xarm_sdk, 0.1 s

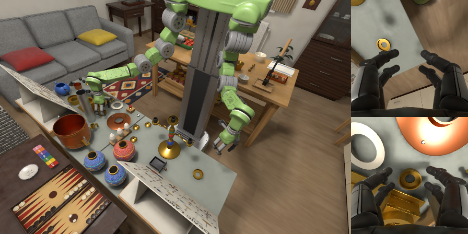R 537 -420 38, -1 0 -100, 87 50 -1, 66, tips 18 -41 147, 18 41 147, -18 40 146, -18 -40 146. L 414 389 184, 0 0 -100, -86 52 0, 42, tips 18 29 146, 18 -29 147, -18 -29 147, -18 29 147. Base. Camera 973 398 883, -60 -34 -72, -57 82 10
right.set_servo_cartesian([536.7, -420.3, 38.4, -179.6, -0.3, 120.0])
right.set_gripper_position(445)
right.move_thumb(18.4, -40.9, 147.1)
right.move_index(18.4, 41.1, 147.0)
right.move_middle(-18.4, 40.4, 146.5)
right.move_ring(-18.4, -40.4, 146.5)
left.set_servo_cartesian([413.5, 389.2, 183.6, -179.8, -0.1, -121.2])
left.set_gripper_position(281)
left.move_thumb(18.4, 29.2, 146.3)
left.move_index(18.4, -28.6, 146.5)
left.move_middle(-18.4, -28.6, 146.5)
left.move_ring(-18.4, 28.6, 146.5)
base.move(0.0, 0.0, 0.0)

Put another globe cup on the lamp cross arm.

right.set_servo_cartesian([536.7, -420.1, 19.7, -179.8, -0.1, 120.0])
right.set_gripper_position(433)
right.move_thumb(18.4, -39.3, 146.6)
right.move_index(18.4, 39.5, 146.4)
right.move_middle(-18.4, 38.9, 146.4)
right.move_ring(-18.4, -38.9, 146.5)
left.set_servo_cartesian([413.4, 389.3, 183.5, -179.8, -0.1, -121.2])
left.set_gripper_position(283)
left.move_thumb(18.4, 29.4, 146.4)
left.move_index(18.4, -28.9, 146.6)
left.move_middle(-18.4, -28.9, 146.6)
left.move_ring(-18.4, 28.9, 146.6)
